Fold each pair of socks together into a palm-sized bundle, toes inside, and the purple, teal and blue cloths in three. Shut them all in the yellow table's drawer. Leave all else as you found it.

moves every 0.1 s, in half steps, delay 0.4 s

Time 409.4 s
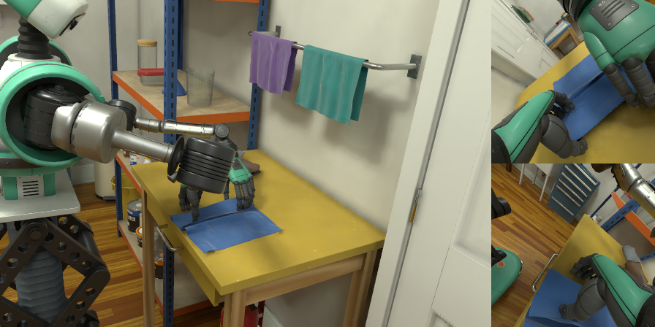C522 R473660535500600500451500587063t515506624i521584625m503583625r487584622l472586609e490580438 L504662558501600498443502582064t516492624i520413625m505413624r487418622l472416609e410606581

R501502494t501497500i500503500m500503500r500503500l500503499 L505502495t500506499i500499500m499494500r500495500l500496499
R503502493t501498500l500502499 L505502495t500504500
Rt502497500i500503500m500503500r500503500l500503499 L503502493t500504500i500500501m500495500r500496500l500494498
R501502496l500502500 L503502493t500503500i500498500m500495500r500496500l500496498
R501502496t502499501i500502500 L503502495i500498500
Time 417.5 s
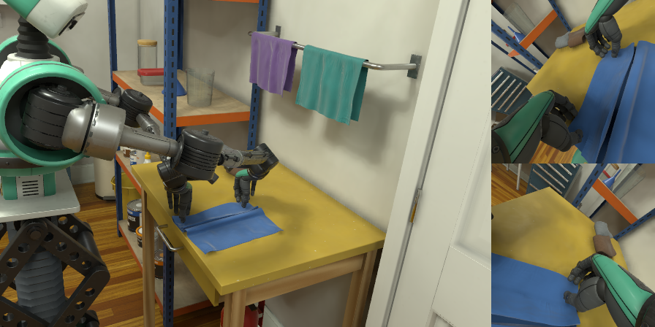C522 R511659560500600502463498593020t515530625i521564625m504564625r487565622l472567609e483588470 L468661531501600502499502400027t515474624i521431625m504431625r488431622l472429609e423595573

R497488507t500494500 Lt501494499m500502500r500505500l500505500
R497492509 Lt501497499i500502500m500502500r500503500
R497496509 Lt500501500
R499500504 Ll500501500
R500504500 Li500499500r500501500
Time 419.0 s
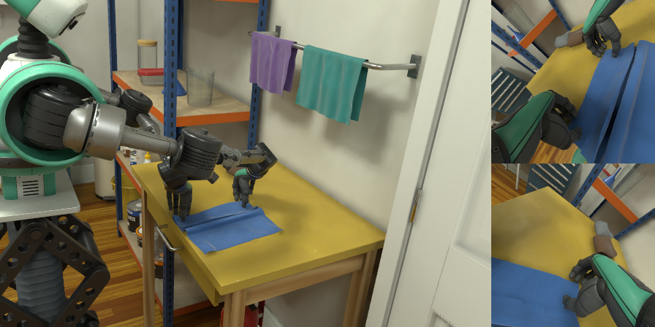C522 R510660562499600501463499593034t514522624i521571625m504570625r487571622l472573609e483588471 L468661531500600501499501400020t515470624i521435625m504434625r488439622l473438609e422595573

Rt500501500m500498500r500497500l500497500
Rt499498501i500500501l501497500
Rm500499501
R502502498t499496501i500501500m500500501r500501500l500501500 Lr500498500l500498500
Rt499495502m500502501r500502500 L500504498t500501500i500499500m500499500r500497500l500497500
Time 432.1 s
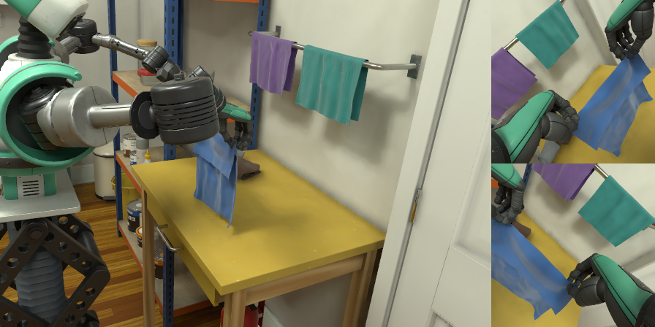C522 R502597520513599511576483563000t516544622i521557625m504555624r487552622l472554610e484547413 L476599565518598502403518487000t515452621i521444625m504444625r488448621l472446609e374549611

hold
hold
hold
hold
hold
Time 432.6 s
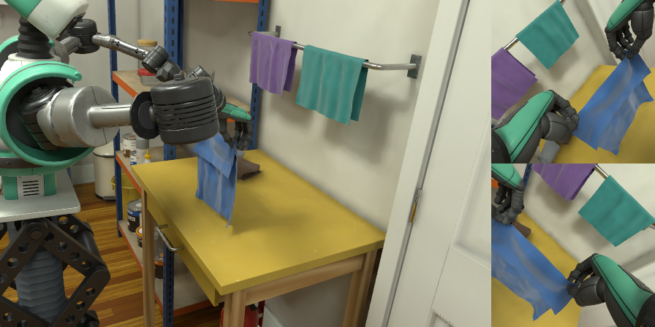C522 R502597520513599511576483563000t516544622i521557625m504555624r487552622l472554610e484547413 L476599565518598502403518487000t515452621i521444625m504444625r488448621l472446609e374549611

hold
hold
hold
hold
hold
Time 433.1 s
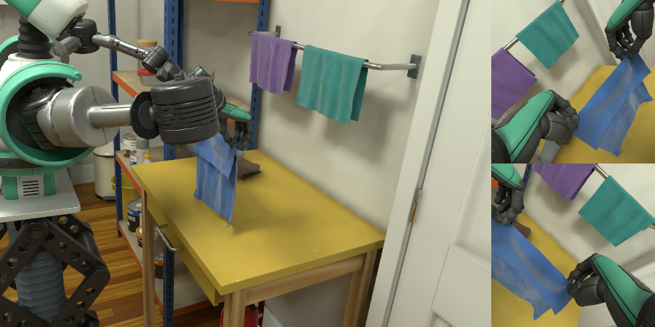C522 R502597520513599511576483563000t516544622i521557625m504555624r487552622l472554610e484547413 L476599565518598502403518487000t515452621i521444625m504444625r488448621l472446609e374549611

hold
hold
hold
hold
hold
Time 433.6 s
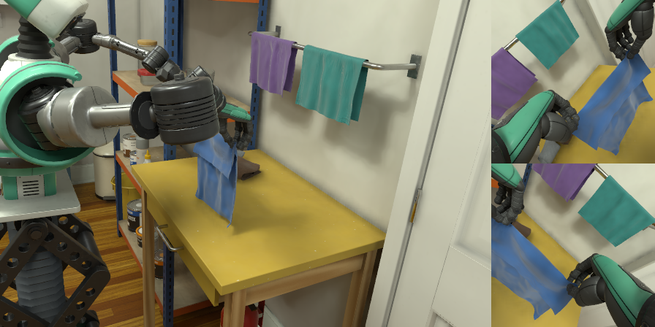C522 R502597520513599511576483563000t516544622i521557625m504555624r487552622l472554610e484547413 L476599565518598502403518487000t515452621i521444625m504444625r488448621l472446609e374549611

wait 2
B498498500
B494492500
B489485500
R499498492502500500500 B485478500
R499498490 B480472500
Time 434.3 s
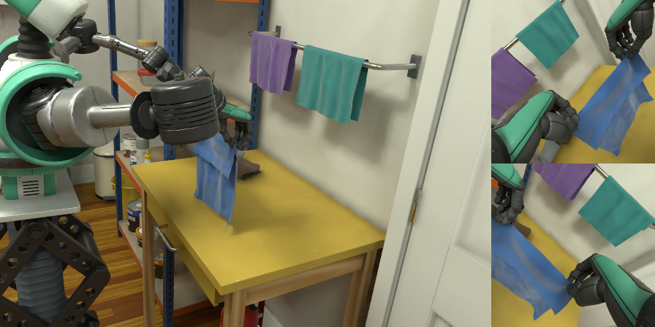C522 R502597520513599511576483563000t516544622i521557625m504555624r487552622l472554610e484547413 L476599565518598502403518487000t515452621i521444625m504444625r488448621l472446609e374549611

L499496492 B476467500
B473463500
B472461500
B471460500
B472460500
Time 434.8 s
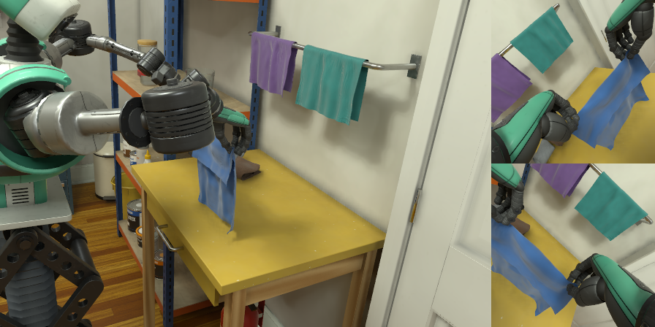C522 R500597507513599511576483563000t516544622i521557625m504555624r487552622l472554610e483547403 L475599553518598502402518487000t515452621i521444625m504444625r488448621l472446609e373549600

B473462500
B475465500
B478470500
B482475500
B486482500
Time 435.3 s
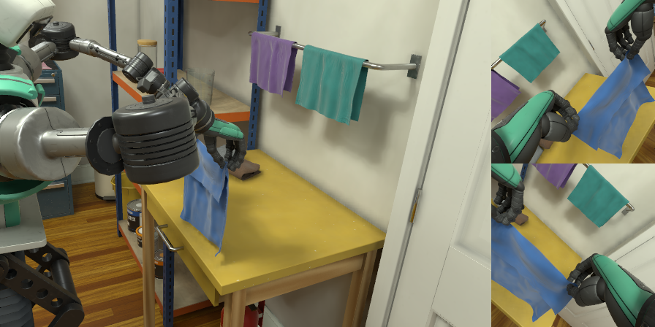C522 R497597482513598511576483563000t516544622i521557625m504555624r487552622l472554610e480547378 L472598527518598502403518487000t515452621i521444625m504444625r488448621l472446609e370549576

B491488500
hold
hold
hold
hold
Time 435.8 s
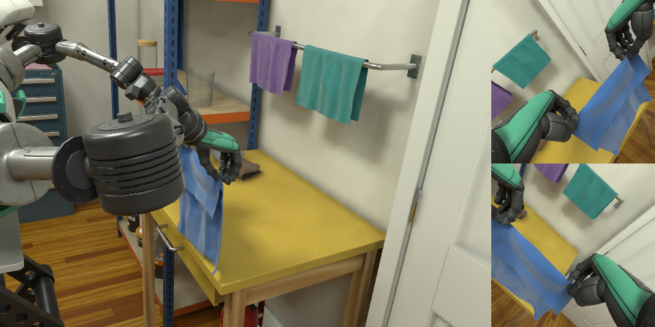C522 R495597465513598512576482563000t516544622i521557625m504555624r487552622l472554610e478547360 L470598510518598502403518487000t515452621i521444625m504444625r488448621l472446609e368549557

hold
hold
hold
hold
hold
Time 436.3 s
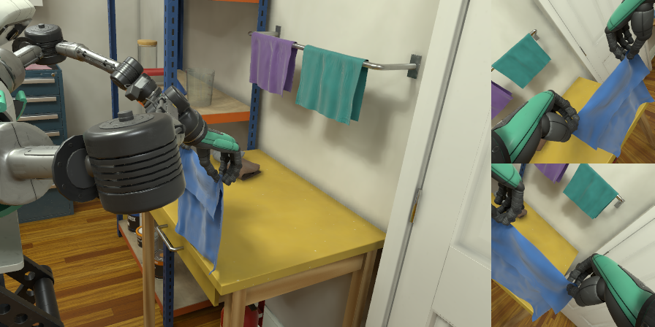C522 R496598465513599511576483563000t516544622i521557625m504555624r487552622l472554610e478547358 L470599511518598502403518487000t515452621i521444625m504444625r488448621l472446609e367549556

hold
hold
hold
hold
hold
